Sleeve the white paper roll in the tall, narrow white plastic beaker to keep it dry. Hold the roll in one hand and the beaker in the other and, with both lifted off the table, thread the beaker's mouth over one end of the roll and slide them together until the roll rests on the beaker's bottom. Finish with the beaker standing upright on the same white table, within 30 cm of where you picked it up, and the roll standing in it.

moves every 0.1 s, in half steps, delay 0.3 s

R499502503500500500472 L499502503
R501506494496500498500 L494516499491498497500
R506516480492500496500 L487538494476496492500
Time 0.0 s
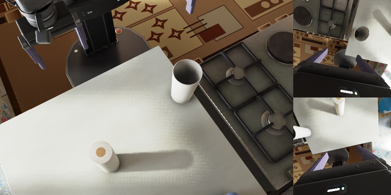C567 R446650345500600500414500449110e395577413 L545650392500600500414500449110e505577466

R509522470488500493500 L481552493467496490500
R512526463486500493500 L480560492465498490500
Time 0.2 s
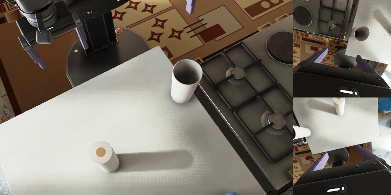C567 R446650344501600499414500449108e395577413 L545651391501600497415499448110e506577468

R513528458485500491500 L481562486465500487500
R516530456483502489500 L483564485467500486500
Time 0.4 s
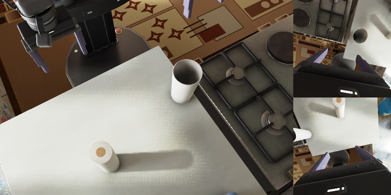C567 R447653341503600495414500448090e396577412 L543657390505599485415496447110e507575477

R517530453483502489500 L486566485467504486500
R517528453483500489500 L487566484470508486500
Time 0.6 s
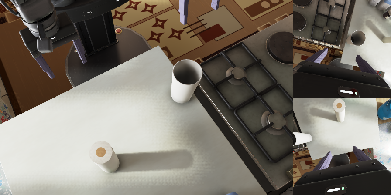C567 R449656336506599490414500449082e397577412 L541664389510596472415493447110e510575485

R518526455482500490500 L489564483473512489500
R518524455481502489500 L493562486476514489500
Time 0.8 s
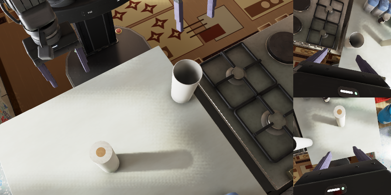C567 R451659330510598484414500449082e398577411 L539671387514591461414492449110e512576489

R517524453482502488500 L497558488479516490500
R519524452483502489500 L498554487481518493500
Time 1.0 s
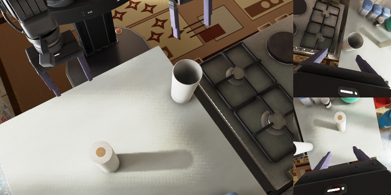C567 R453662325513597478414500449082e399577410 L538678385516586451412491454110e512576488

R520524454482500490500 L504550488483520492500
R520524454482500490500 L508546490483522492500
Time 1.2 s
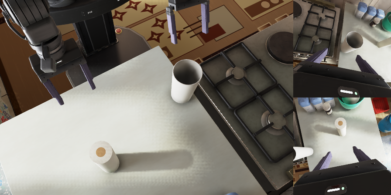C567 R454665320517594471413500450082e401578409 L537685383516581444409490460110e510575484

R518522455482500490500 L505542489481524493500e531518460
R519522456482500490500 L505542489480526494500
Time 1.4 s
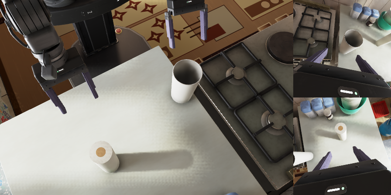C567 R457667314520592465413500450082e403578407 L537690381514577437406491468110e511576478

R518520457482500490500 L503538493477526494500
R516520459483500489500 L501532497474526493500
